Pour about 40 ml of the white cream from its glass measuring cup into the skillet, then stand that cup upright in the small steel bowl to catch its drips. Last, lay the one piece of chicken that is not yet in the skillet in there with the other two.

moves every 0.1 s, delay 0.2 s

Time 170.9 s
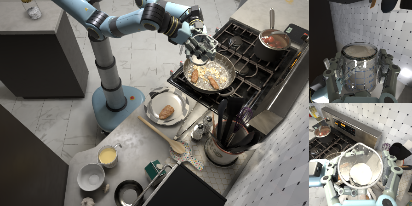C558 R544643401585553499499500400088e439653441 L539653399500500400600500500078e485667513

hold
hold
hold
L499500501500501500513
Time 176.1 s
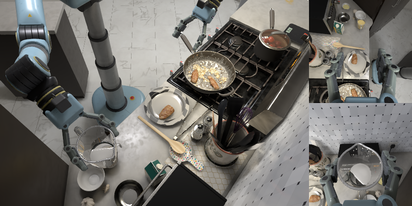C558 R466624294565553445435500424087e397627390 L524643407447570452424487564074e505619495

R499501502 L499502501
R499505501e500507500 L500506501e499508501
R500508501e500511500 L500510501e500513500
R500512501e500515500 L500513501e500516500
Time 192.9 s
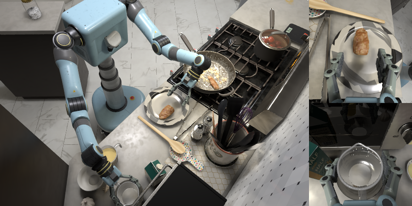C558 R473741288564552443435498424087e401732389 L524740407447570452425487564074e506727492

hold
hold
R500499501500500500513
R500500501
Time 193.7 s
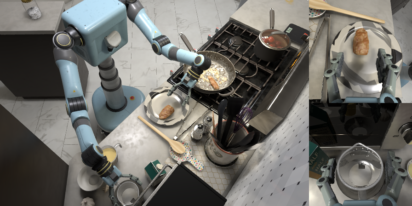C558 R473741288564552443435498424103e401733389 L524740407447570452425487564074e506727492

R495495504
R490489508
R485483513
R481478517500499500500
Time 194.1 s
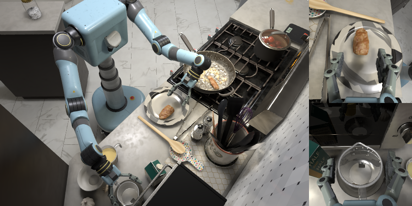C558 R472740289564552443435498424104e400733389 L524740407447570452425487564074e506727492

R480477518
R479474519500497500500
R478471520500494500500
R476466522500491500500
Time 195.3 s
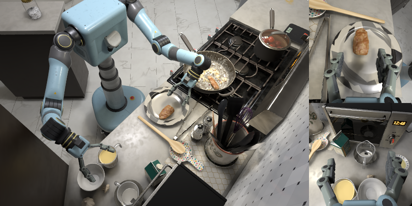C558 R449709310574551457452497412104e373730385 L524740407447570452425487564074e506727492

hold
hold
hold
hold
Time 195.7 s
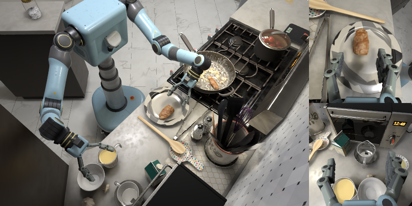C558 R449708310575551458453498412104e372730385 L524740407447570452424487564074e506727492

R500500500
hold
hold
hold
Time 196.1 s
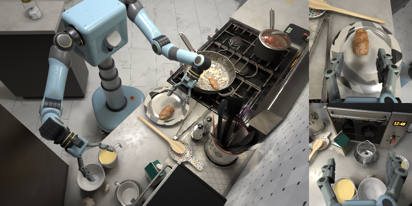C558 R449708310575551458453498412104e372730385 L524740407447570452425487564074e506727492

hold
hold
hold
hold
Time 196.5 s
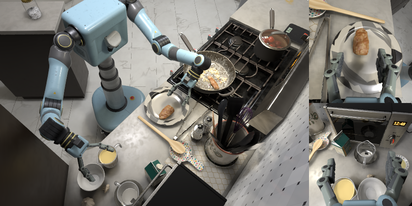C558 R449708310575551458453498412104e372730385 L524740407447570452425487564074e506727492

hold
hold
hold
hold
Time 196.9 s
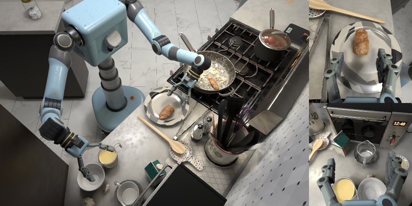C558 R449708310575551458453498412104e372730385 L524740407447570452424487564074e506727492

hold
hold
hold
hold
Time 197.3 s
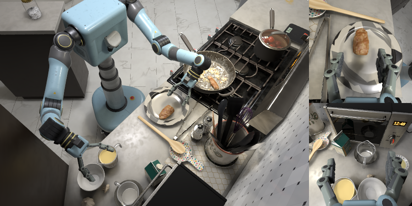C558 R449708310575551458453498412104e372730385 L524740407447570452424487564074e506727492

hold
hold
hold
hold
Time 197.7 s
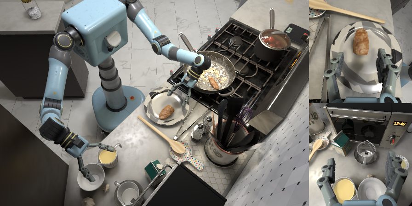C558 R449708310575551458453498412104e372730385 L524740407447570452424487564074e506727492

hold
hold
hold
hold
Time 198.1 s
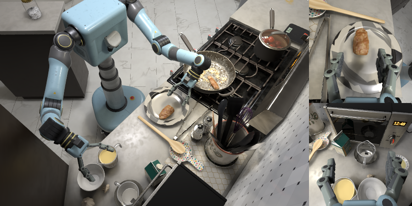C558 R449708310575551458453498412104e372730385 L524740407447570452424487564074e506727492

hold
hold
hold
hold
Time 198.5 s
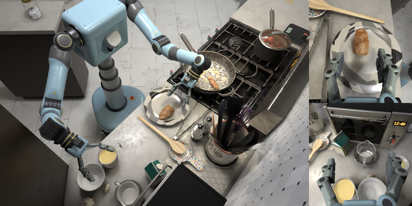C558 R449708310575551458453498412104e372730385 L524740407447570452424487564074e506727492

hold
hold
hold
hold
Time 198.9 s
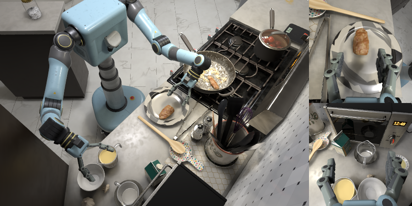C558 R449708310575551458453498412104e372730385 L524740407447570452424487564074e506727492

hold
hold
hold
hold
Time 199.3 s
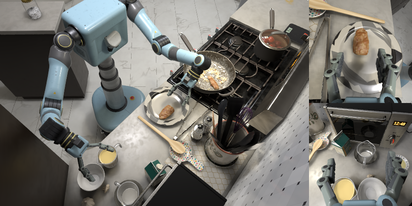C558 R449708310575551458453498412104e372730385 L524740407447570452424487564074e506727492

hold
hold
hold
hold
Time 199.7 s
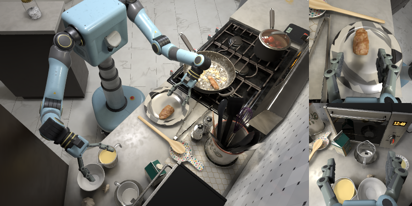C558 R449708310575551458453498412104e372730385 L524740407447570452424487564074e506727492

hold
hold
hold
hold
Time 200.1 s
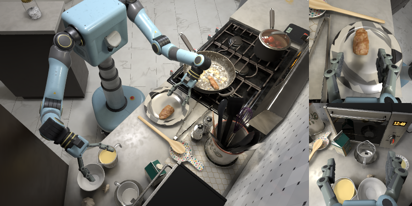C558 R449708310575551458453498412104e372730385 L524740407447570452424487564074e506727492

hold
hold
hold
hold
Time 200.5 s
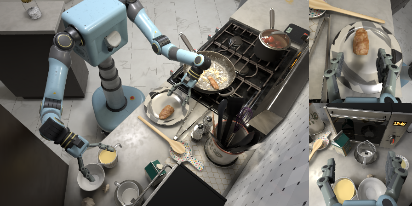C558 R449708310575551458453498412104e372730385 L524740407447570452424487564074e506727492

hold
hold
hold
hold
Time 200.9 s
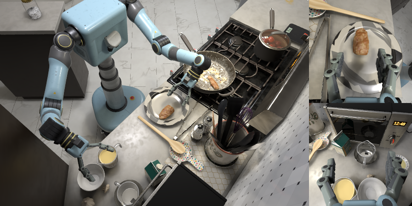C558 R449708310575551458453498412104e372730385 L524740407447570452424487564074e506727492

hold
hold
hold
hold
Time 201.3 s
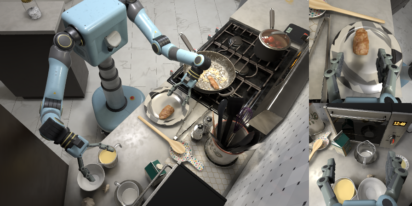C558 R449708310575551458453498412104e372730385 L524740407447570452424487564074e506727492

L496503498
L492507495
L487514490500501500500
L484518487499502500500
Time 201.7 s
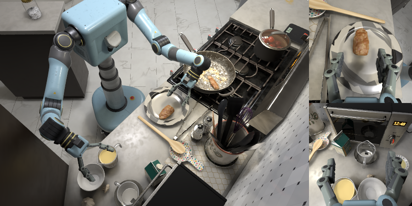C558 R449708310575551458453498412104e372730385 L523741406447570452424487564074e506727492

L484519487
L486516489500501499500
L488514490
L489514491
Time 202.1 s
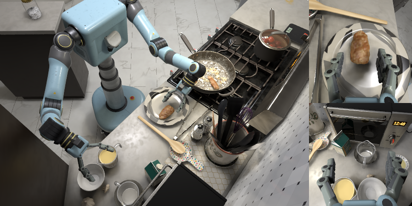C558 R449709310575552458453498412104e372730385 L517748401446570453426488566074e502729490

L490512492
L492509494
L496505497
hold
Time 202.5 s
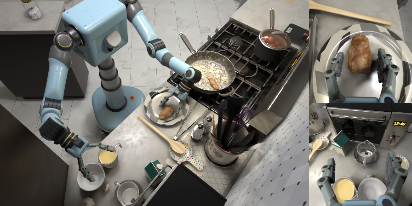C558 R449708310575551458453498412104e372730385 L513753398447570453426488566074e499730488

L498504499501500501490
R500500499 L498504499501500501490
L498504500500500501470
L499505499500500500500
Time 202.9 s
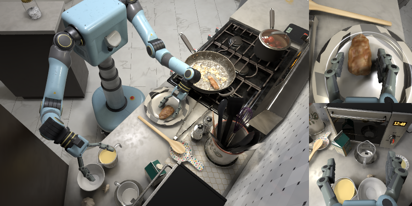C558 R449708310575551458453498412104e372730385 L512753397447570453426488566069e498730488

hold
hold
hold
R501501499
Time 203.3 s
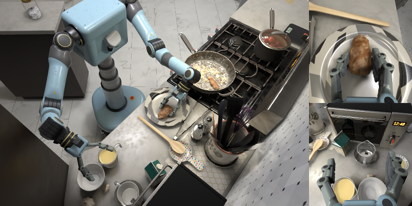C558 R449708311575551458453498412104e372730385 L511753397446570454426487566046e499729488

L502506498
hold
hold
hold
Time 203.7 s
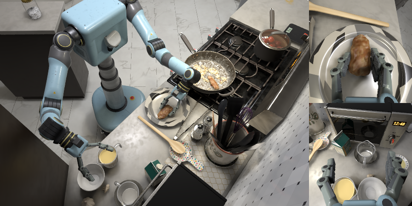C558 R449708311575551458453498412104e372730385 L511753397446570454426486566046e499729488

R501500499
hold
hold
hold
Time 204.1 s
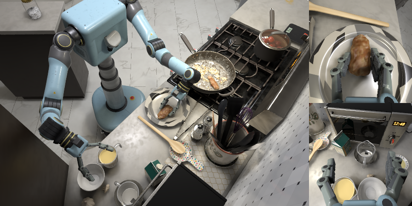C558 R449708310575551458453498412104e372730385 L511753397446570454426486566046e499729488

hold
hold
hold
hold
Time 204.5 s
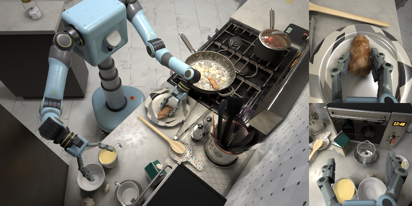C558 R449708310575551458453498412104e372730385 L511753397446570454426486566045e499729488

hold
hold
hold
hold
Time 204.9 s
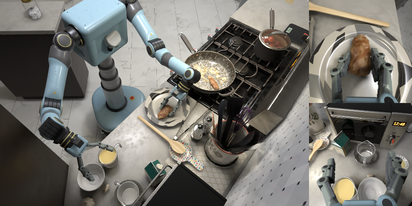C558 R449708310575551458453498412104e372730385 L511753397446570454426486566045e499729488

hold
hold
hold
hold
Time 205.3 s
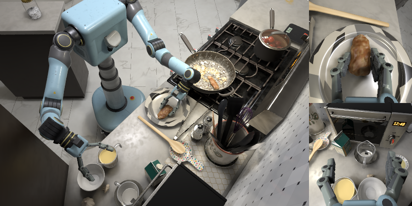C558 R449708310575551458453498412104e372730385 L511753397446570454426486566045e499729488

hold
hold
hold
hold
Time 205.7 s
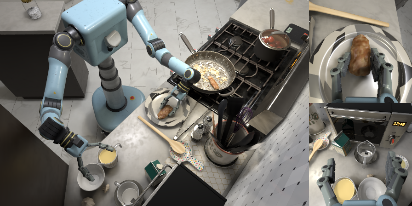C558 R449708310575551458453498412104e372730385 L511753397446570454426486566045e499729488

hold
hold
hold
hold
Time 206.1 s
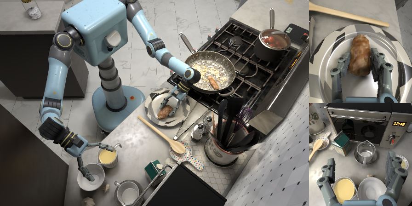C558 R449708310575551458453498412104e372730385 L511753397446570454426486566045e499729488

hold
hold
hold
hold
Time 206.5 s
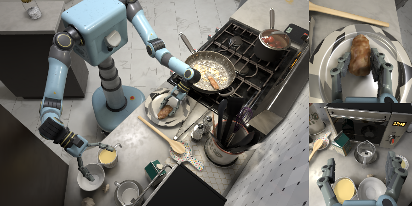C558 R449708310575551458453498412104e372730385 L511753397446570454426486566045e499729488

hold
hold
hold
hold
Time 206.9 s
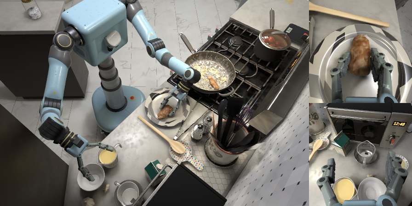C558 R449708310575551458453498412104e372730385 L511753397446570454426486566045e499729488

hold
hold
hold
hold
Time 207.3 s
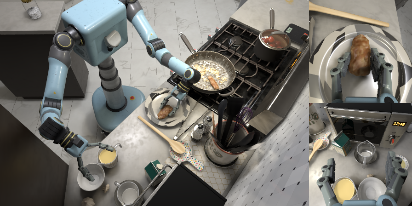C558 R449708310575551458453498412104e372730385 L511753397446570454426486566045e499729488

hold
hold
hold
hold
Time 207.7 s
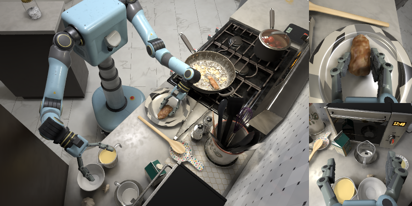C558 R449708310575551458453498412104e372730385 L511753397446570454426486566045e499729488

hold
hold
hold
hold
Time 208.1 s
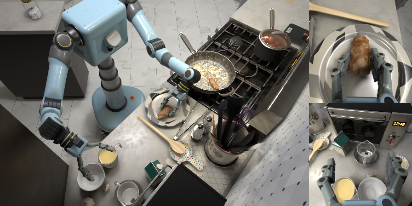C558 R449708310575551458453498412104e372730385 L511753397446570454426486566045e499729488

hold
hold
hold
hold
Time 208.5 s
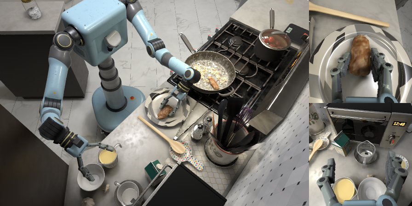C558 R449708310575551458453498412104e372730385 L511753397446570454426486566045e499729488

hold
hold
hold
hold
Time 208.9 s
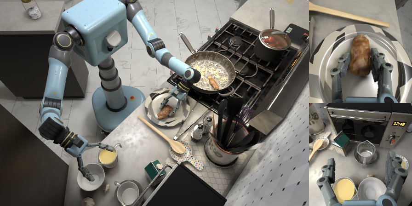C558 R449708310575551458453498412104e372730385 L511753397446570454426486566045e499729488

hold
hold
hold
hold
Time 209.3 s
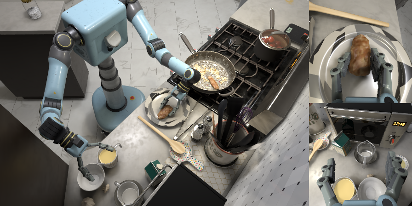C558 R449708310575551458453498412104e372730385 L511753397446570454426486566045e499729488

hold
hold
hold
hold
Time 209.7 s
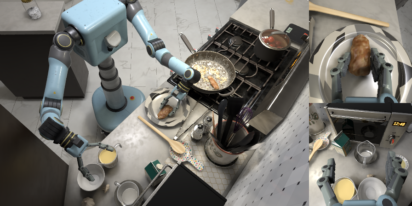C558 R449708310575551458453498412104e372730385 L511753397446570454426486566045e499729488

hold
hold
hold
hold
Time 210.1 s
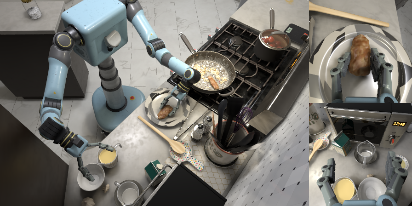C558 R449708310575551458453498412104e372730385 L511753397446570454426486566045e499729488

hold
hold
hold
hold
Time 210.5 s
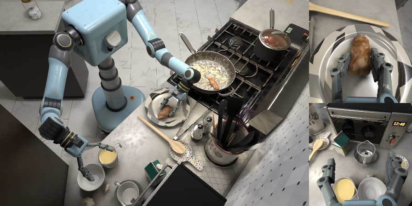C558 R449708310575551458453498412104e372730385 L511753397446570454426486566045e499729488

hold
hold
L505503500
L508498503
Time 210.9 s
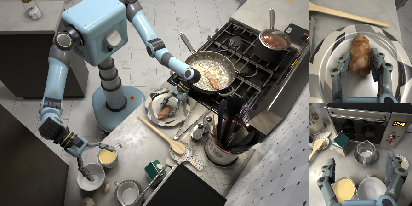C558 R449708310575551458453498412104e372730385 L511753397446570454426486566045e499729488

L513490507
L514481512
L515474514
L515474514
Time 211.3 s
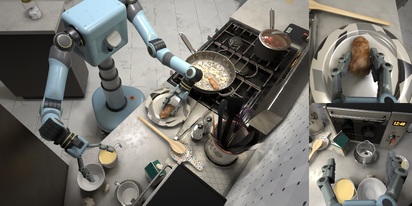C558 R449708310575552458453498412104e372730385 L515751399446570453426487566044e500729489

L517476514500499500500
L520478516500497500500
L526477520500495500500
L533476524500494500500
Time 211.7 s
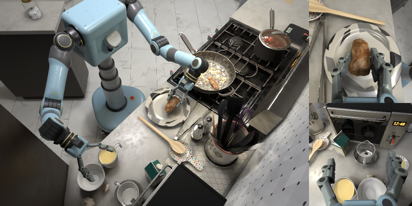C558 R449708310575551458453498412104e372730385 L521741405447571453425488565044e504727491

L538476527501492499500
L539477528501491499500
L540479528502491499500
L542483529502491498500
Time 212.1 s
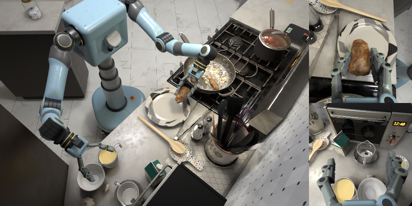C558 R449708310575551458453498412104e372730385 L535731414453571448419488557044e511725496

L543487530503490498500
L544491531503490498500
L544496532504490497500
L545499532505490497500
